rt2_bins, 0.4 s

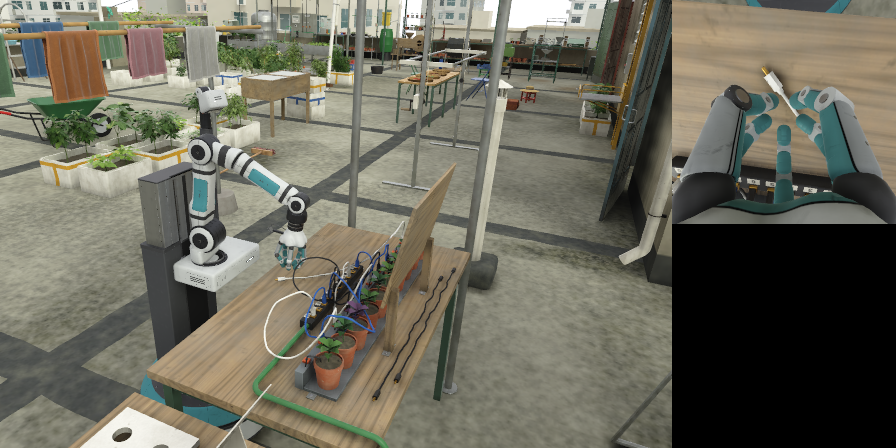R 418 36 67, -11 -11 -99, 75 64 -15, 31, tips 0 -23 146, 23 -7 147, 13 19 147, -14 19 146, -22 -7 147. Base. Camera 1269 -1428 983, -38 83 -40, 91 42 3

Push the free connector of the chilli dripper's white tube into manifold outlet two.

0 128 128 125 128 131 129 205 128 128 128 128 128 128 128 128 128 128 128 128 128 128 128 128 128 128
